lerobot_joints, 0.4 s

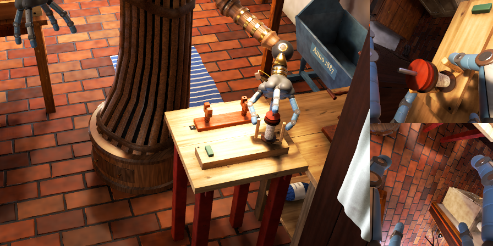R joints -16 9 -6 108 21 -103 -3, 570 44 329, 9 39 -92, 84 47 28, 195, tips 0 -110 179, 109 0 179, 0 109 179, -109 0 179. L joints -43 -15 122 65 72 -55 4, 248 843 126, 74 35 -58, 43 -90 0, 98, tips 0 59 178, 140 0 163, 0 -59 178, -143 0 160. Torso joints 696. Camera 1533 1362 1312, -61 -43 -67, -60 80 4
{"right_j1.pos": -15.5, "right_j2.pos": 8.7, "right_j3.pos": -5.5, "right_j4.pos": 108.4, "right_j5.pos": 20.6, "right_j6.pos": -102.6, "right_j7.pos": -3.3, "right_grip.pos": 100, "right_thumb_x.pos": 0.0, "right_thumb_y.pos": -109.6, "right_thumb_z.pos": 178.9, "right_index_x.pos": 109.4, "right_index_y.pos": 0.0, "right_index_z.pos": 179.0, "right_middle_x.pos": 0.0, "right_middle_y.pos": 109.4, "right_middle_z.pos": 179.0, "right_ring_x.pos": -109.4, "right_ring_y.pos": 0.0, "right_ring_z.pos": 179.0, "left_j1.pos": -43.1, "left_j2.pos": -15.1, "left_j3.pos": 121.8, "left_j4.pos": 64.8, "left_j5.pos": 71.9, "left_j6.pos": -54.6, "left_j7.pos": 3.7, "left_grip.pos": 50, "left_thumb_x.pos": 0.0, "left_thumb_y.pos": 59.0, "left_thumb_z.pos": 178.4, "left_index_x.pos": 139.6, "left_index_y.pos": 0.1, "left_index_z.pos": 163.2, "left_middle_x.pos": 0.2, "left_middle_y.pos": -58.8, "left_middle_z.pos": 178.3, "left_ring_x.pos": -143.1, "left_ring_y.pos": 0.0, "left_ring_z.pos": 160.0, "t1.pos": 696.4}

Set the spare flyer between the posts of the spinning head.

{"right_j1.pos": -15.5, "right_j2.pos": 8.7, "right_j3.pos": -5.5, "right_j4.pos": 108.5, "right_j5.pos": 20.7, "right_j6.pos": -102.6, "right_j7.pos": -3.3, "right_grip.pos": 100, "right_thumb_x.pos": 0.0, "right_thumb_y.pos": -109.6, "right_thumb_z.pos": 178.9, "right_index_x.pos": 109.4, "right_index_y.pos": 0.0, "right_index_z.pos": 179.0, "right_middle_x.pos": 0.0, "right_middle_y.pos": 109.4, "right_middle_z.pos": 179.0, "right_ring_x.pos": -109.4, "right_ring_y.pos": 0.0, "right_ring_z.pos": 179.0, "left_j1.pos": -40.1, "left_j2.pos": -13.7, "left_j3.pos": 120.8, "left_j4.pos": 69.9, "left_j5.pos": 68.4, "left_j6.pos": -57.3, "left_j7.pos": 7.4, "left_grip.pos": 42, "left_thumb_x.pos": 0.0, "left_thumb_y.pos": 31.5, "left_thumb_z.pos": 169.9, "left_index_x.pos": 130.6, "left_index_y.pos": -0.4, "left_index_z.pos": 169.8, "left_middle_x.pos": 0.2, "left_middle_y.pos": -19.4, "left_middle_z.pos": 164.8, "left_ring_x.pos": -130.0, "left_ring_y.pos": 0.0, "left_ring_z.pos": 169.8, "t1.pos": 696.5}
